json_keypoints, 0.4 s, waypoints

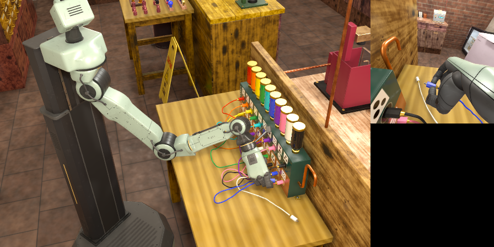R 761 250 131, 34 27 -90, 58 -82 -3, 1, tips 22 41 127, 24 69 130, 8 54 75, -14 51 67. Base. Camera 1251 -811 1331, -52 60 -61, 78 62 -6
{"arm": {"points": [719.4, 216.8, 238.5, 754.7, 258.2, 131.1, 766.9, 241.1, 130.5], "thumb": [21.9, 41.4, 127.0], "index": [24.4, 69.0, 129.9], "middle": [8.1, 53.9, 75.3], "ring": [-13.6, 51.5, 67.0]}, "base": [0.0, 0.0, 0.000]}

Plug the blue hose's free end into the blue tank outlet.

{"arm": {"points": [614.1, 306.2, 272.5, 641.0, 354.0, 165.3, 654.3, 339.1, 163.9], "thumb": [25.6, 59.7, 117.9], "index": [28.4, 51.0, 118.9], "middle": [8.1, 53.8, 75.6], "ring": [-13.6, 51.5, 66.8]}}
